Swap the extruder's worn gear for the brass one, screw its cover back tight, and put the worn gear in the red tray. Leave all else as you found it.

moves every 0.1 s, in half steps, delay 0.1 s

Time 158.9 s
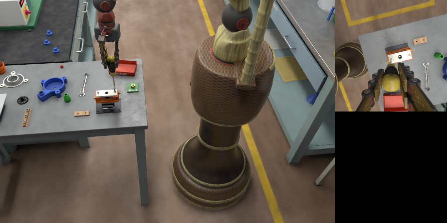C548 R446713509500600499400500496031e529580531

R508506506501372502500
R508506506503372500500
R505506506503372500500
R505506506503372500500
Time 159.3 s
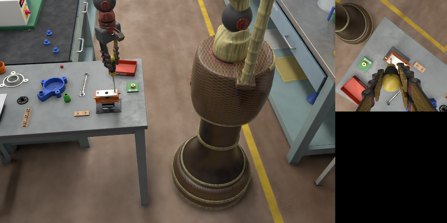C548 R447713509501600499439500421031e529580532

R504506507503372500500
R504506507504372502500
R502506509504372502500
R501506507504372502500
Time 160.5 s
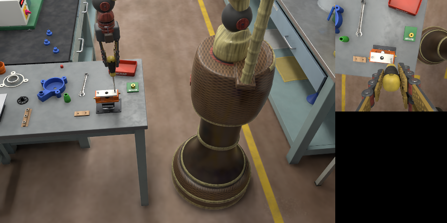C548 R445713511500600502592499538031e528581531

R502506499503392503500
R502506499503414503500
R503506500501450502500
hold
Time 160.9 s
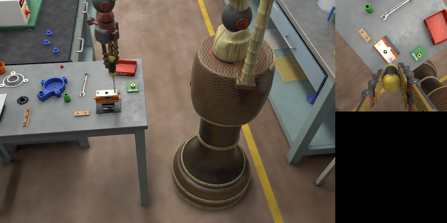C548 R445713510499600501542499591031e529581531

R503506503498496501500
hold
hold
hold
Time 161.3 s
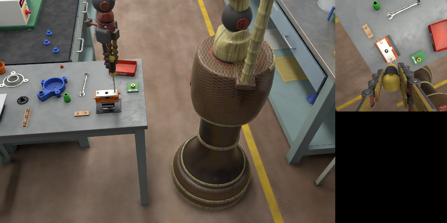C548 R445713510499600501534500594031e529581531

R504492502500530503500
R505480503498564501500
R505478506498598501500
R506484508497618500500
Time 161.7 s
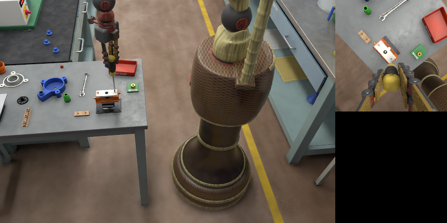C548 R445711510499600501559500581031e530580531

R508494506497628500500
R508496504497628500500
R507496502499628498500
R507496502499630498500
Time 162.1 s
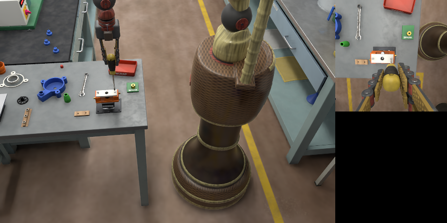C548 R446711511500600502600500508031e531579532

R506496500497630500500
R507496499497630500500
R507496499497630500500
R506496498497630500500
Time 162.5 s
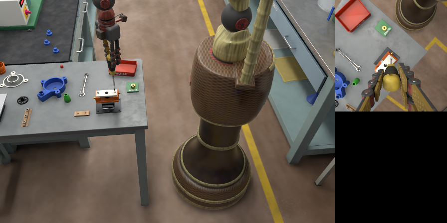C548 R447711511502600501568500427031e530580532

R503496497497630500500
R503496497497630500500
R503496497497630500500
R503496497497630500500
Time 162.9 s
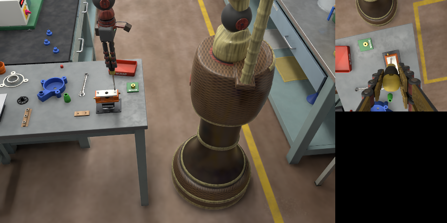C548 R447711510502600500485500401031e530580532

R500496497497630500500
R499496498497630500500
R497496500498630501500
R498496501498630501500
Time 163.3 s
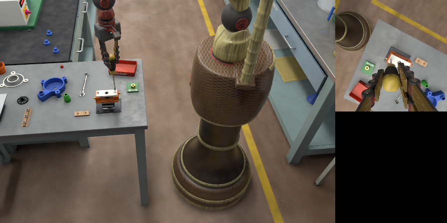C548 R446711509501600498413500450031e530580532

R498498501497630500500
R498502501497628500500
R498512504497616500500
R500518503498592501500
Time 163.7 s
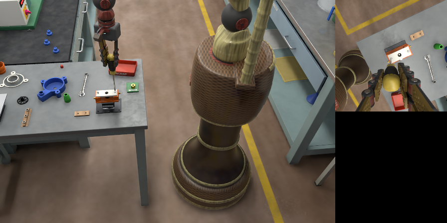C548 R446711509500600499407500536031e530580532

R503512503498520501500
R506506500501446502500
R506506500501396502500
R508506501503378500500
